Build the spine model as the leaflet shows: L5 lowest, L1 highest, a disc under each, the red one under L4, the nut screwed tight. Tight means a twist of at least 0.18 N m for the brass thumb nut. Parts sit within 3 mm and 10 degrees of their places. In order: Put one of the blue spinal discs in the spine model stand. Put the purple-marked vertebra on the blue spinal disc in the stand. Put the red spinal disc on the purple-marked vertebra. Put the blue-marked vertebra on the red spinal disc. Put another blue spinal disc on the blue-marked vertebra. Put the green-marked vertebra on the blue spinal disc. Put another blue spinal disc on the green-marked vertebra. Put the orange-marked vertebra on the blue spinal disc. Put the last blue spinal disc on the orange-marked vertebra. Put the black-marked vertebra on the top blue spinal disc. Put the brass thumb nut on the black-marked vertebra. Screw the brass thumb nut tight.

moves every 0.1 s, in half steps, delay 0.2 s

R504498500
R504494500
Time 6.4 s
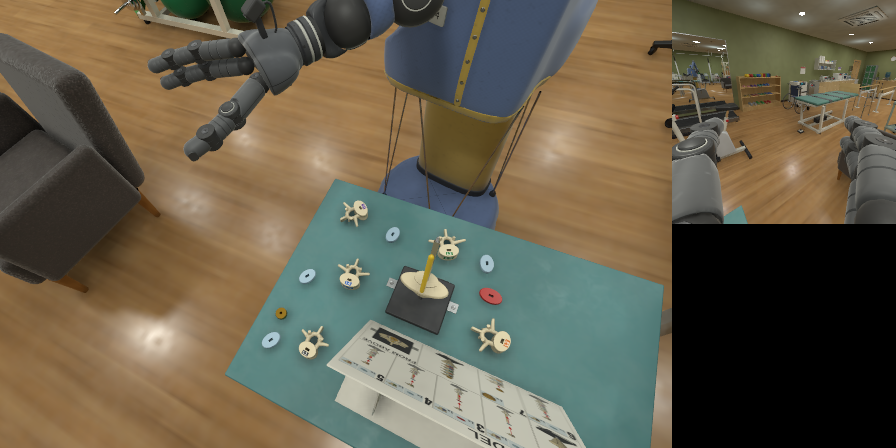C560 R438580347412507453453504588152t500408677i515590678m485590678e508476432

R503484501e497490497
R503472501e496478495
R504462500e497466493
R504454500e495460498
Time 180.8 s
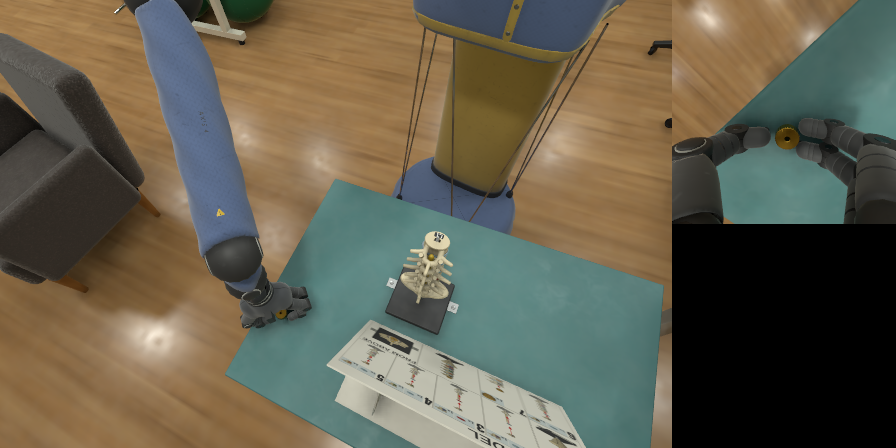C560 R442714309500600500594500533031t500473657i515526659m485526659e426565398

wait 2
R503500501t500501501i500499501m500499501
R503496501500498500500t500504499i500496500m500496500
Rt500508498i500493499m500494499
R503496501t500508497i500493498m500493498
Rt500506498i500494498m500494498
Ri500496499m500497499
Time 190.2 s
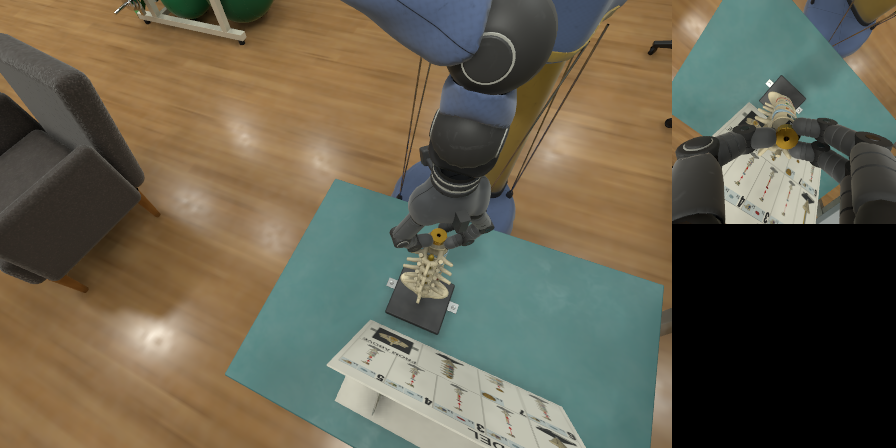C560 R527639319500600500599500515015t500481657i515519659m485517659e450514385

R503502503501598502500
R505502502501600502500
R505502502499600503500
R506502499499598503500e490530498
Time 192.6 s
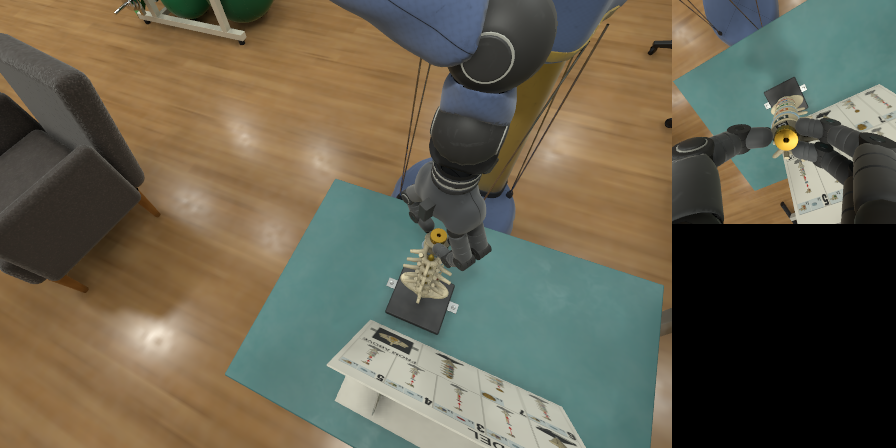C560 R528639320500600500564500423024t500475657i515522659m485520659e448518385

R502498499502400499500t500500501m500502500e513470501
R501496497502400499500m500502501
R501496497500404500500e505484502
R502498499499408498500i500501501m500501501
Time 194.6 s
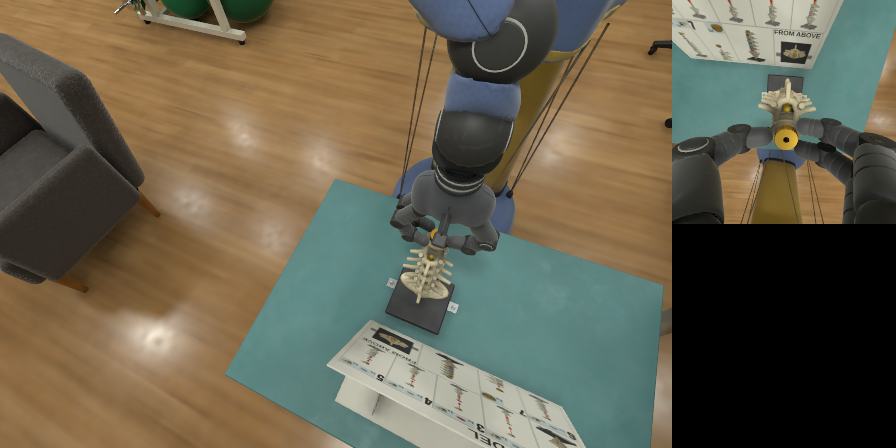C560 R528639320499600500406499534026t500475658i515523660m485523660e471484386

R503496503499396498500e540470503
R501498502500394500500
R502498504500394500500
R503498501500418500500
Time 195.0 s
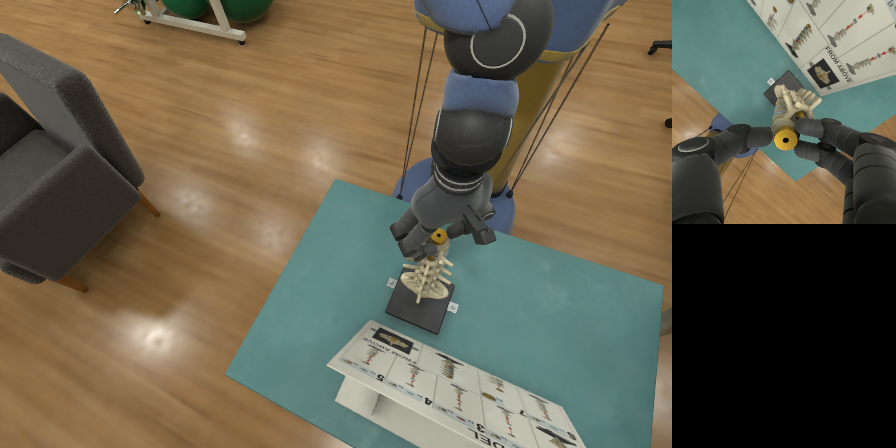C560 R528639320500600500409500458026t500475658i515523660m485523660e480477386

R502496499500462500500
R503498501500490500500
hold
R503498501
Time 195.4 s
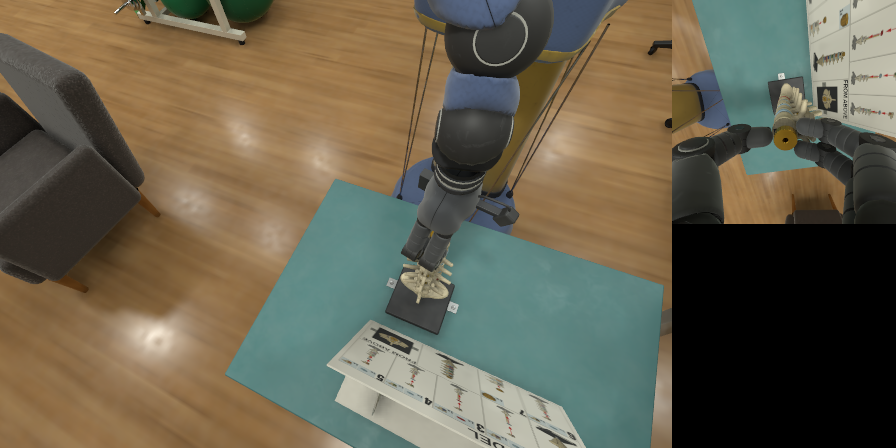C560 R528639320500600500439500421026t500475658i515523660m485523660e487472387

R503498501500502500500t500505500i500495500m500495500
hold
R503498501500502500500i500495500
Rt500498500i500495500m500495500
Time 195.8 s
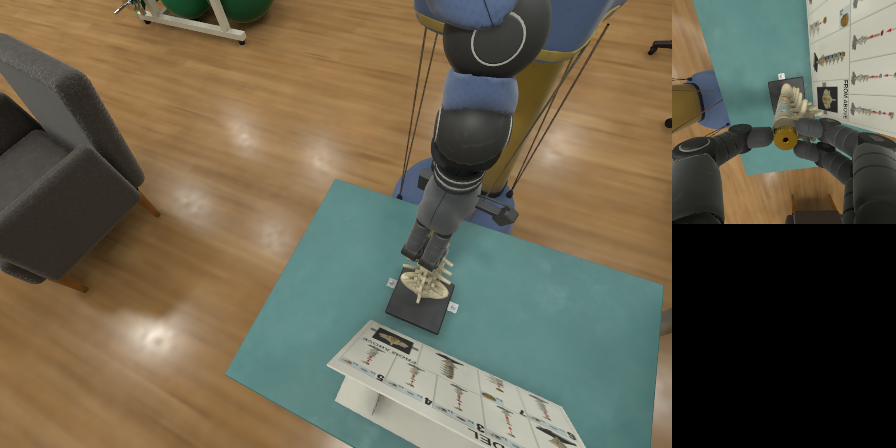C560 R528639320500600500438500421021t500478658i515521660m485521660e487472387

R502498499500502500500t500500499i500499499m500499499
R503498501500502500500t500504497i500497497m500497498
R503498501500502500500t500509496i500495497m500495497
R503498501500502500500i500494497
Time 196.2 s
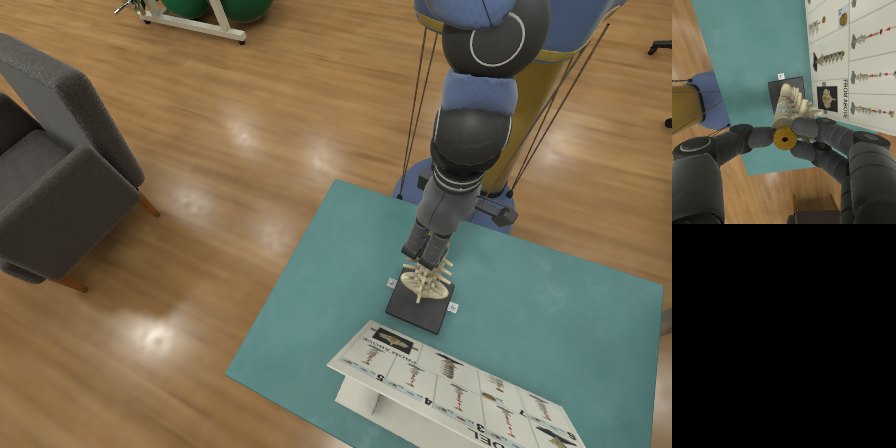C560 R528639320500600500437500422018t500478658i515518660m485519660e487472387

R503496501500524500500t500508497i500493498m500493498
R504496498500564500500e474520496
R504498498500592500500t500508496i500493497
R504498498501600502500m500493497
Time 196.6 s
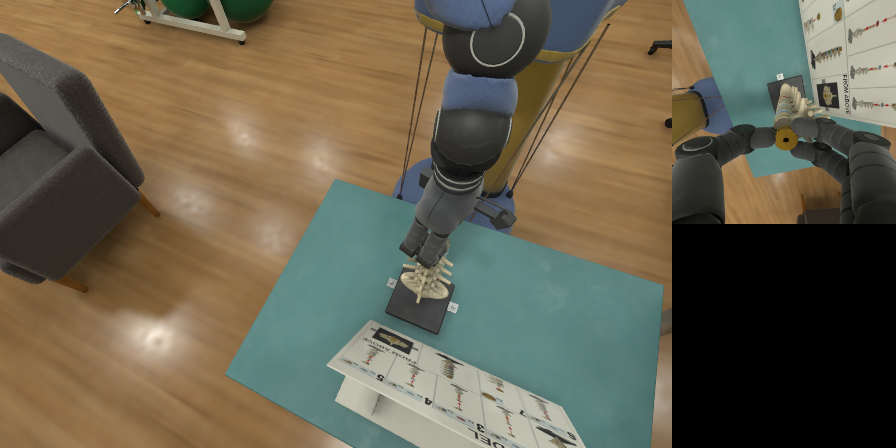C560 R528639320500600500427500431015t500480658i515517660m485518660e485473387

R502498499501600502500
R502498499501602502500e461536495
R502498499500602500500
R502498499498602501500
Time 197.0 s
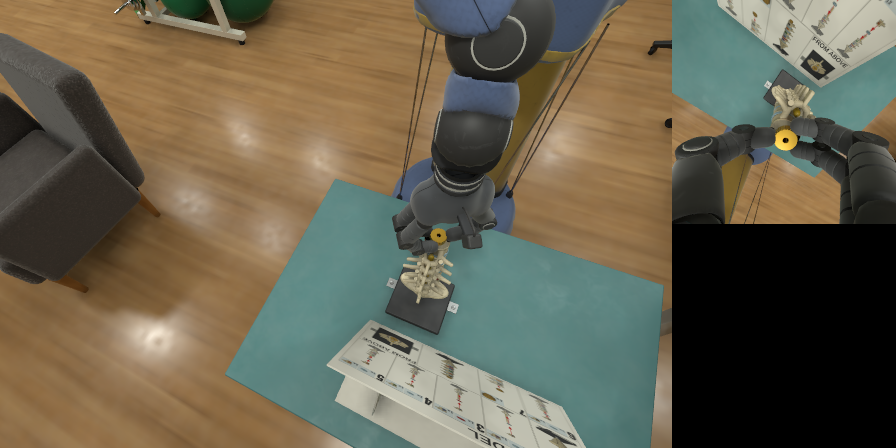C560 R528639320500600500400500498015t500480658i515516660m485518660e477479386

R502498499501600502500e465538495
R502498499501600502500
R503498501501600502500e470536495
R503498501500602500500
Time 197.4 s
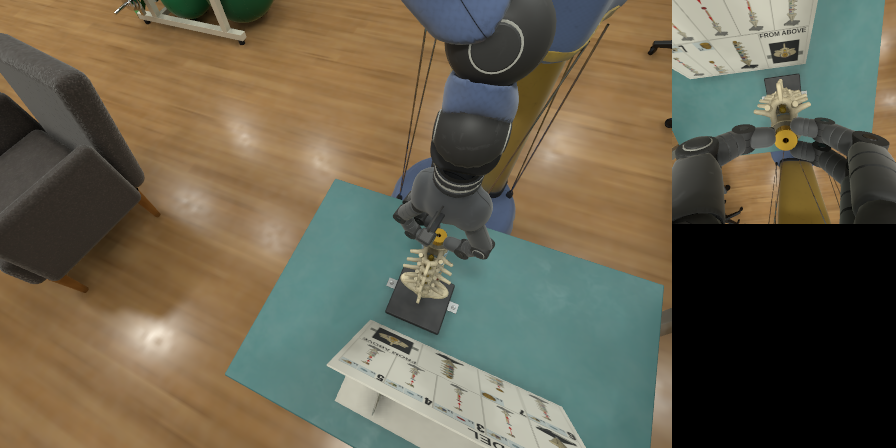C560 R528639319500600501426500567015t500480658i515516660m485518660e468487386

R503498501500602500500
R503498501501600502500e474538496
R503498501501600502500
R503498501499600503500e477536497
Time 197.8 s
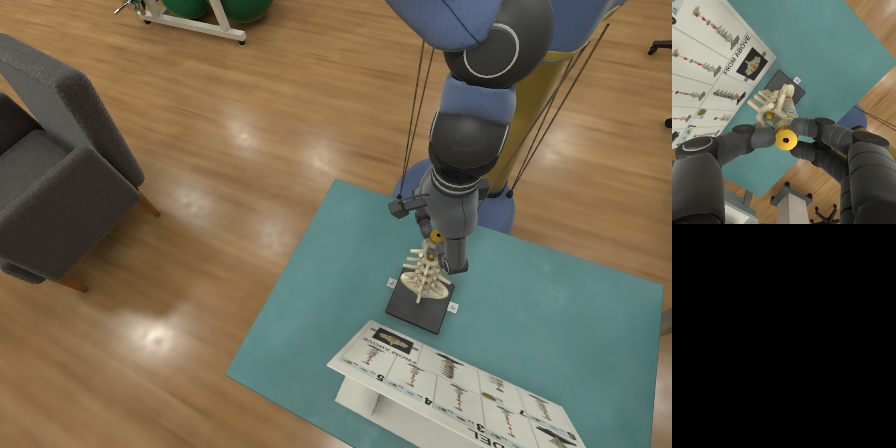C560 R528639319501600500492500600015t500480658i515516660m485518660e461495386

R501498502499602503500
R503500501501600502500e479538496
R503498501500600500500
R503498501500602500500e480538498
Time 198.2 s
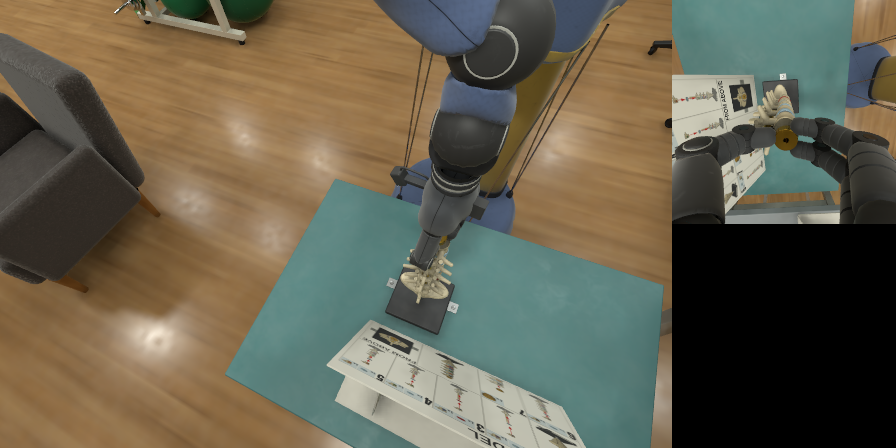C560 R527639319500600500562500578015t500480658i515517660m485518660e456502385

R503500501501602502500
R503498501501600502500
R503498501501600502500e484532498
R503500501500600500500
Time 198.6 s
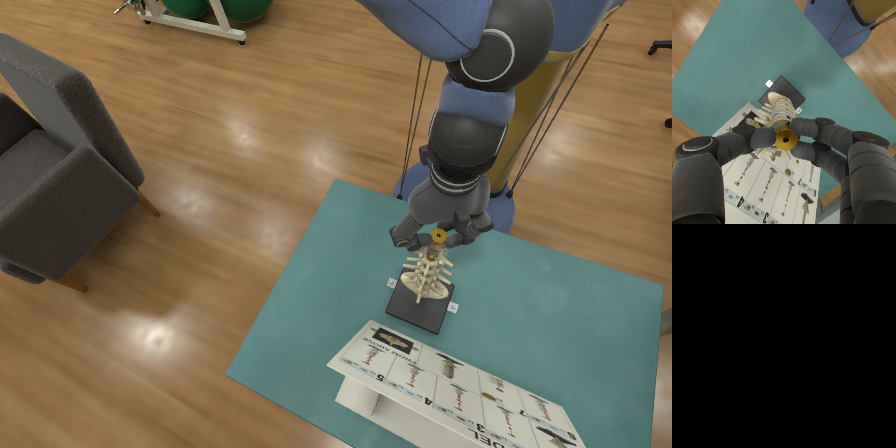C560 R527639320500600500599500515015t500480658i515517660m485518660e451510385

R503498501501598502500
R503498501501596502500e487530499
R503500501501596502500
R503498501500596500500
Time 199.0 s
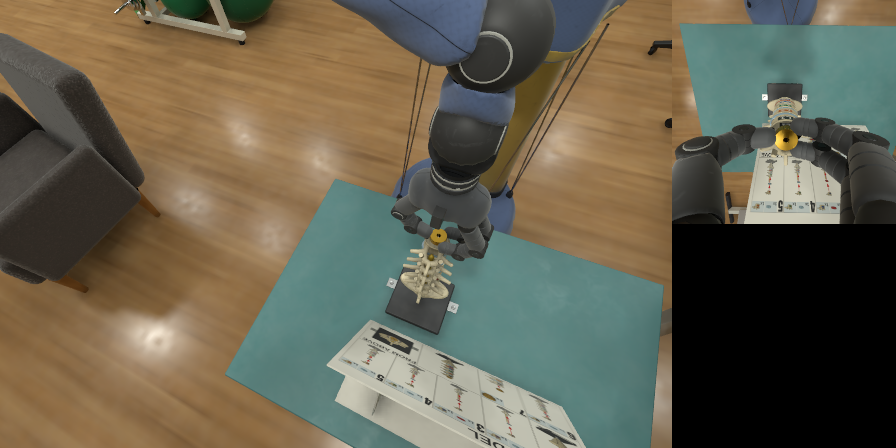C560 R527639320500600500583500445015t500480658i515517660m485518660e448517385

R503498501500596500500e490532498
R503500501501598502500
R503500501501598502500e496528495
R503498501500582500500t500508497i500494498m500492496
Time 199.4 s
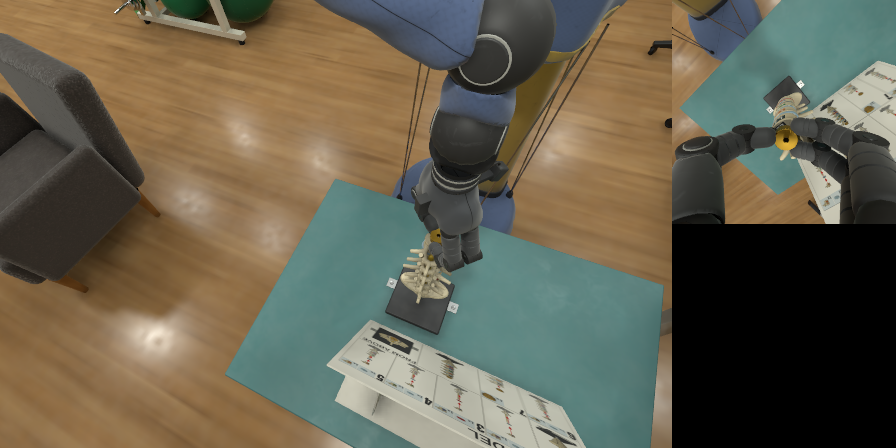C560 R528639320500600500527500404015t500480658i515517660m485518660e446523385

R503498501500544500500
hold
R501500502500502500500
hold
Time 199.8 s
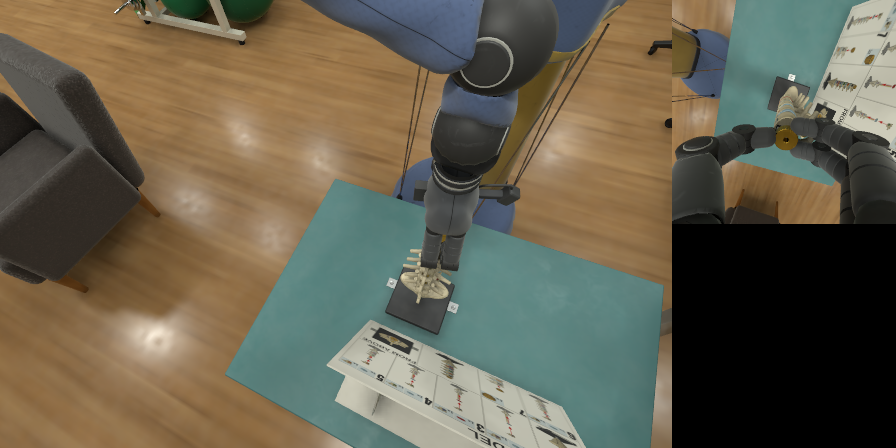C560 R528639320500600500480500402015t500480658i515517660m485518660e445527384

hold
Rt500505498i500496499m500495498e504488500
R501498502500496500500t500501500i500499500m500499500e509476501
R503498501t500499500i500501500m500501500e509474501
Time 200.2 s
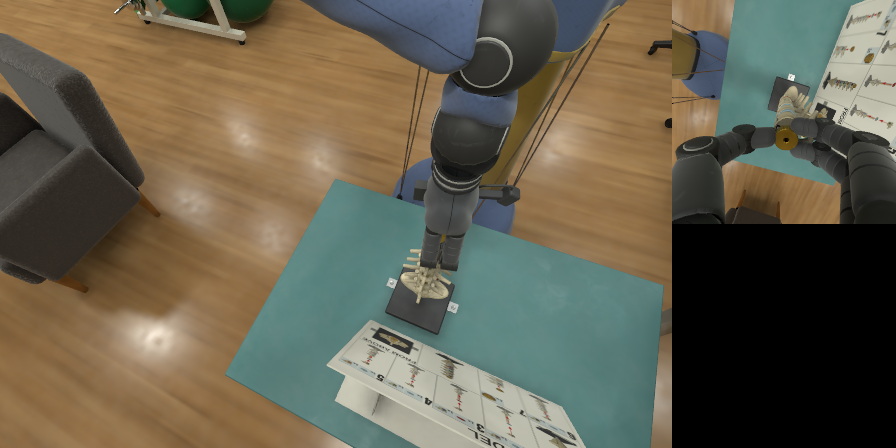C560 R528639320500600500479500402015t500480658i515517660m485518659e444528384

R503500501500490500500t500497500i500502500m500502500e509476501
R501500502500458500500t500496500i500504500m500503500e507476501
R501500502500422500500m500504500
R501496502500406500500i500503500e508472503
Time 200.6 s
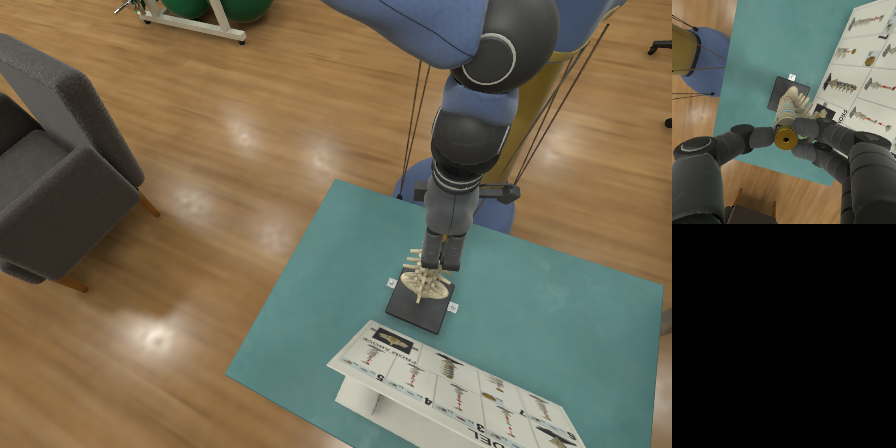C560 R528639320500600500486500401019t500478659i515519660m485520660e446522384

R503498501500404500500
R502496499500404500500i500502500e512472502
R502498499500402500500
R502498499500404500500e512472502
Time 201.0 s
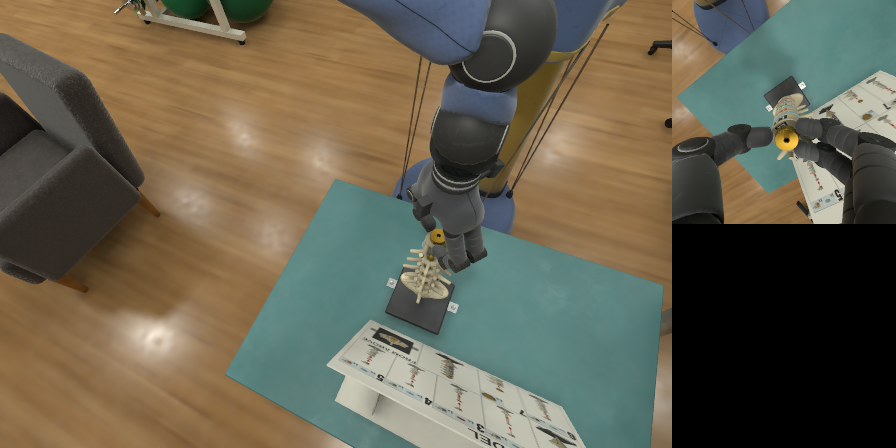C560 R528639320500600500552500415025t500475659i515522660m485523660e449516385

R502498499500410500500
R502496499502414499500
R502498499502410499500e504492500
R503498497499406498500
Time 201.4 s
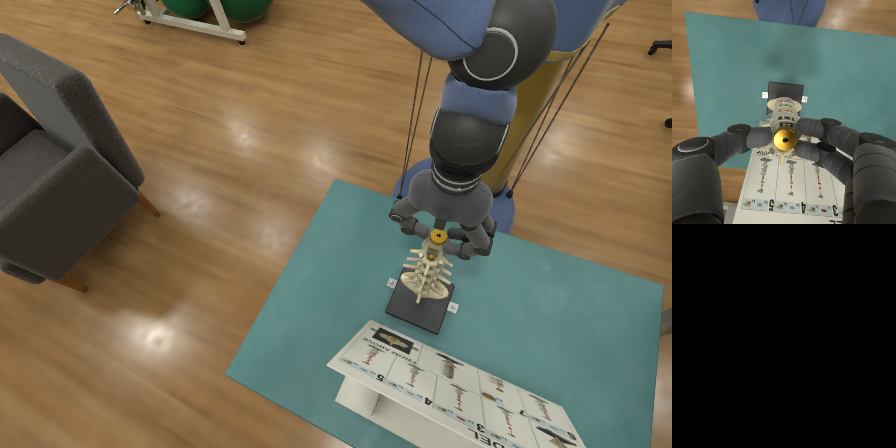C560 R527639320499600500595501468026t500475659i515523660m485523660e452509385

R504498498499404498500
R504496498500400500500e522468500
R504498500500398500500
R506496499500398500500e526464500
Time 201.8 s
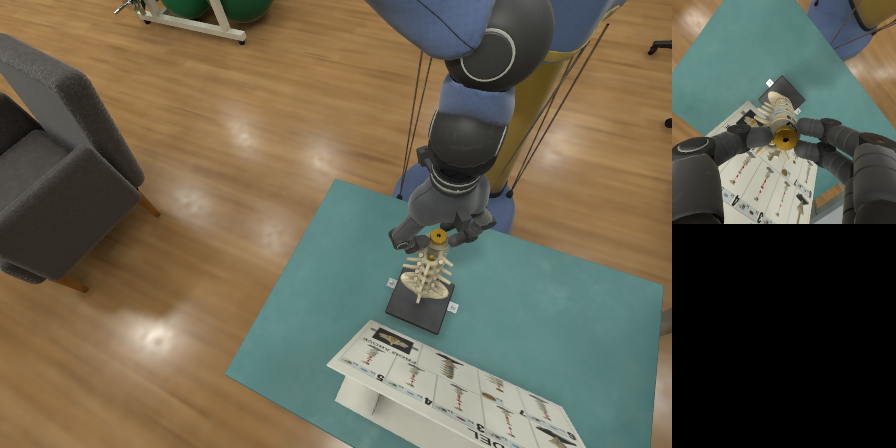C560 R527639320500600500593500537026t500475659i515523660m485523660e453506385

R504498498500400500500
R504496498500400500500e526466500
R504498500499398498500
R504496500499398498500e527466502
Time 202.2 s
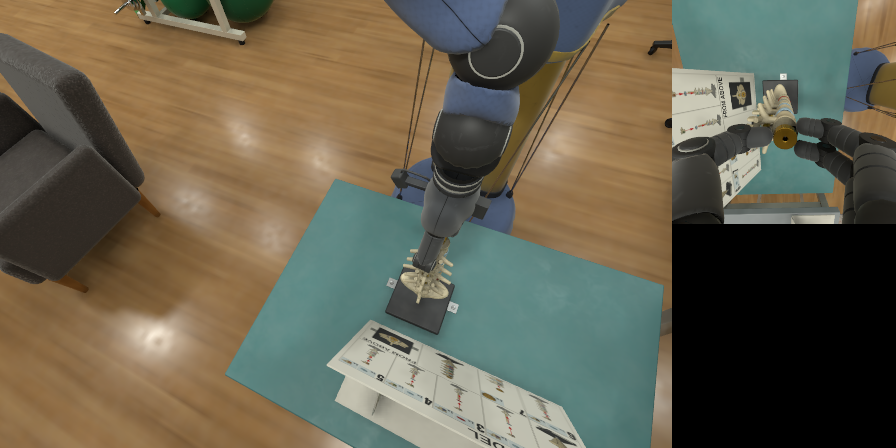C560 R528639319500600501542500591026t500475659i515523660m485523660e460497385

R504498500500398500500
R506496499500398500500
R505498502499398498500e531468502
R503498503499400498500
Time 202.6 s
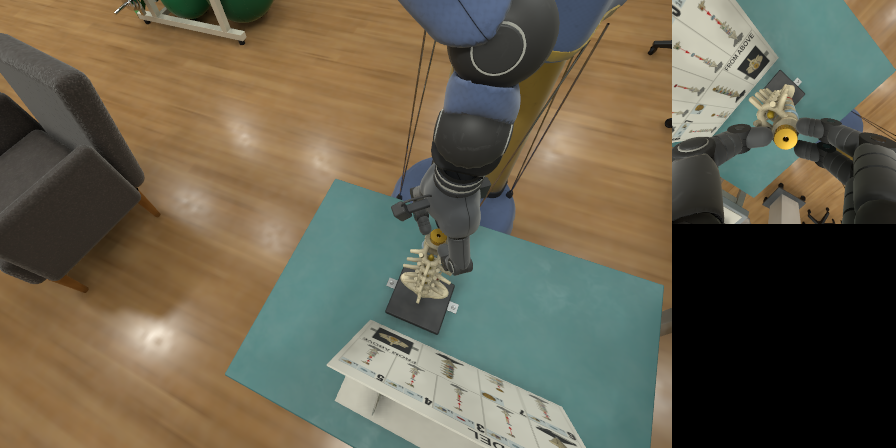C560 R528639319499600501467499594026t500475659i515523660m485523660e466489385

R503496501499398498500
R505496502500398500500e538470501
R503498503500398500500
R503498503500400500500e541472500
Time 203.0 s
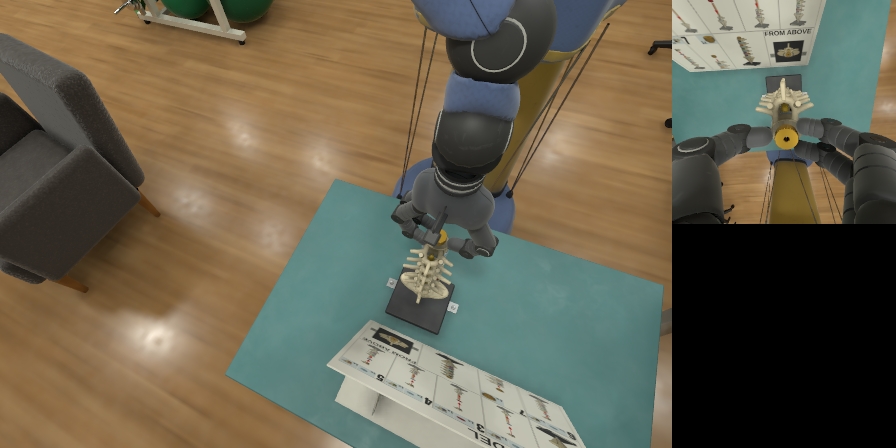C560 R528639320500600500411500546026t500475659i515523660m485523660e474482386

R503496501499398498500
R503496501499398498500
R502498504500398500500e548474499
R501498502500400500500
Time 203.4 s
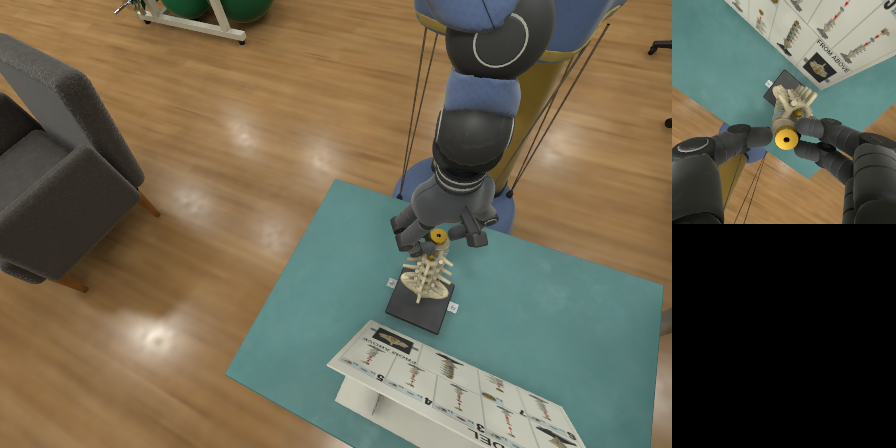C560 R529639320500600500404500472026t500475659i515523660m485523660e483475386

R503496501500402500500
R503496501500428500500
R503498501500468500500
hold
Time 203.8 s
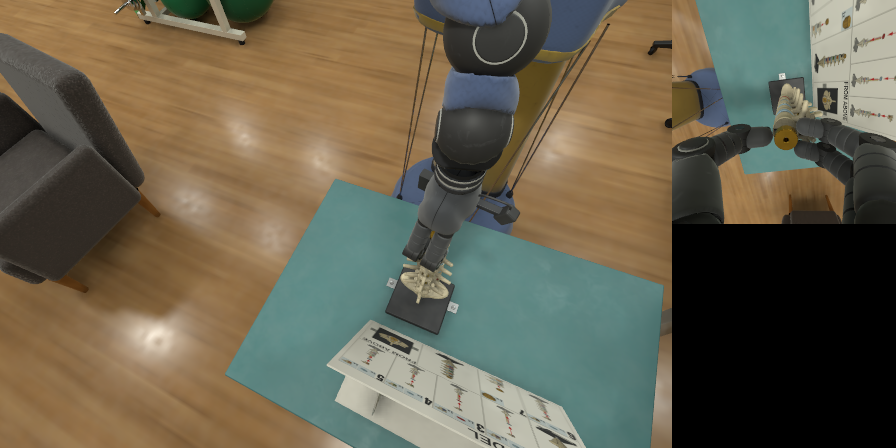C560 R528639320500600500446500416026t500475659i515523660m485523660e493469387

hold
R501498502500502500500t500502500i500498500m500498500
Rt500506500i500495500m500495500e480512498
R503498501500502500500e471518497
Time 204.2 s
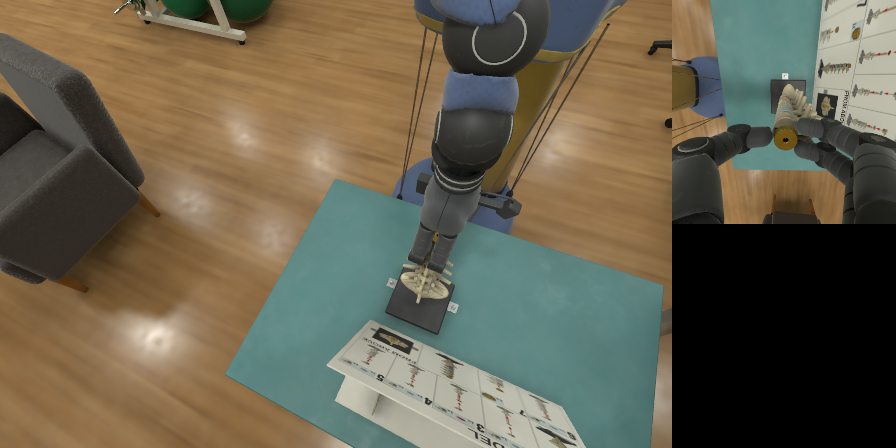C560 R528639320500600500453500412026t500475659i515523660m485523660e495468387

R503498501500504500500i500495500m500495500e472518496
Rt500498500i500495500m500501500e482512494
Rt500500499i500499499m500499499
R504500500500502500500t500504497i500497498m500496498
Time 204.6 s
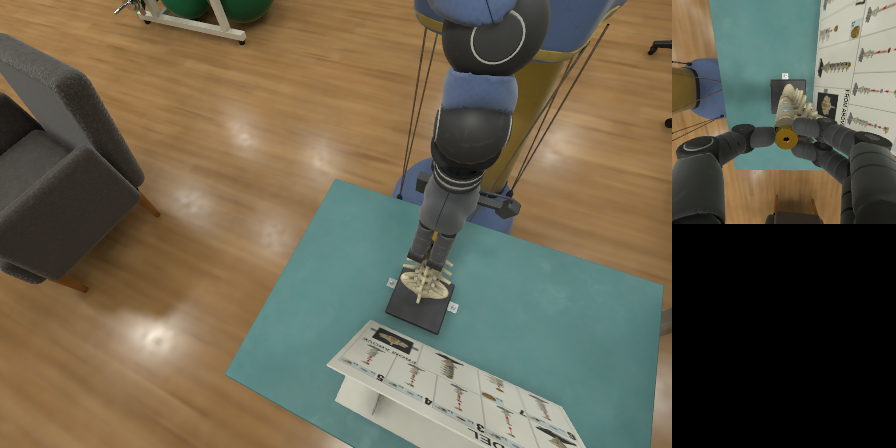C560 R528639320500600500451500413018t500479659i515519660m485520661e491470387

R504500500500510500500t500507496i500496497m500494497
R503498501500542500500t500505497m500495498
R504498498501578502500t500505498m500495498
R504498498501598502500i500496498m500495498
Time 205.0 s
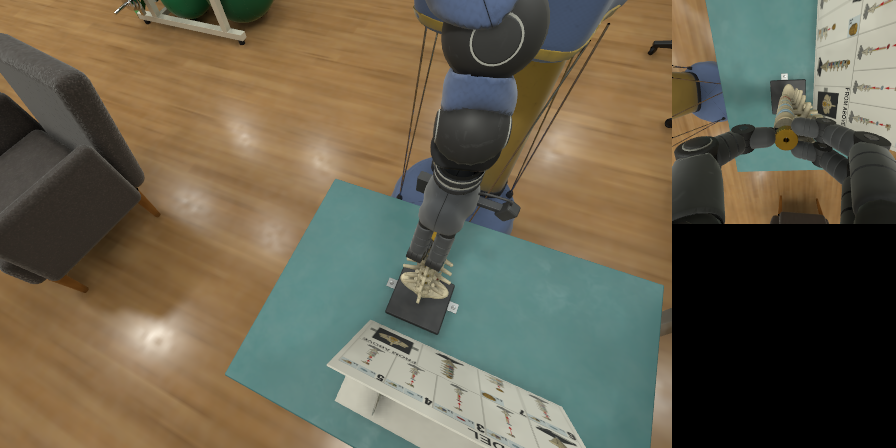C560 R528639320500600500445500417016t500480658i515517659m485519660e489471387

R504496498500602500500t500507497i500495498m500493497e457532496
R503498501498602501500
R503498501499602503500t500508496i500494498m500492497
R503498501501602502500
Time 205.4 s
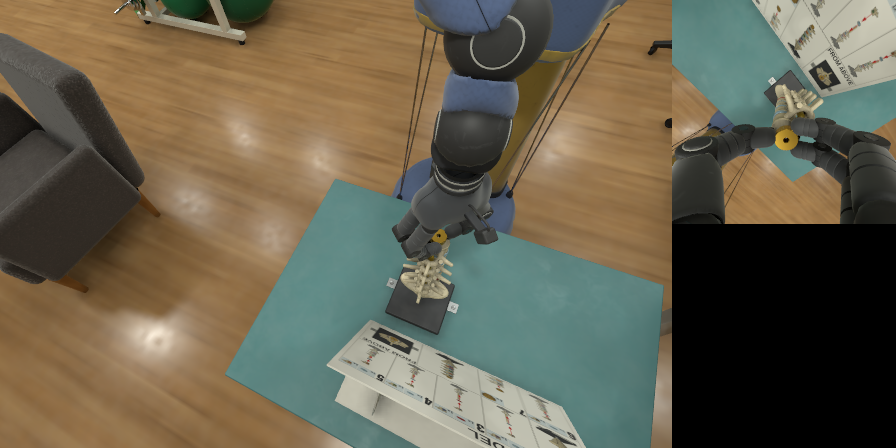C560 R528639320500600500404500473016t500480658i515517659m485519659e480476386

R502498499500602500500e461540495
R503498501500600500500
R503498501500600500500
R503498501501600502500e468536496
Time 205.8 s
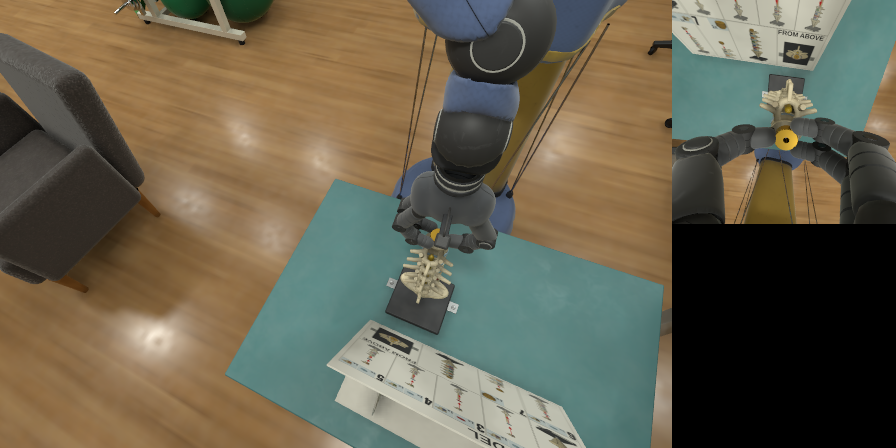C560 R528639319500600500411500546015t500480658i515516659m485518660e471484386

R503498501501602502500
R503498501501602502500
R503498501500600500500e471540497
R503498503500602500500
